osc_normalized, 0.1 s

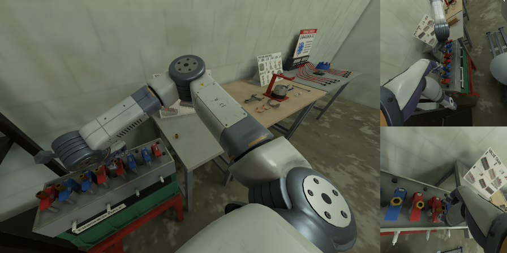R 519 -18 122, -1 0 -100, 87 -50 -1, 11, tips 15 29 124, 15 66 126, 7 45 65, -10 42 57, -22 41 52. L 410 285 320, 1 0 -100, -34 94 -1, 96, tips 15 12 123, 21 -106 124, 4 -106 125, -13 -107 122, -28 -104 102. Base. Head -40 40. Camera 115 -55 547, 59 -49 -65, -64 -77 0

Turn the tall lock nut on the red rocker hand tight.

[0.002, 0.003, 0.003, 0.001, -0.004, 0.300, 0.77, 0.000, 0.000, 0.000, 0.000, 0.000, 0.000, 0.000, -0.003, 0.015, 0.000, -0.003, 0.006, -0.001, 0.000, 0.009, 0.000, 0.000, 0.000, 0.000, 0.000, 0.000, -1.00, 0.000, 0.000, 0.000, 0.000, 0.000, 0.000, 0.000, 0.000, 0.000, 0.000, 0.000, 0.000, 0.000, 0.000, 0.000, 0.000, 0.000, 0.000, 0.000, 0.000]
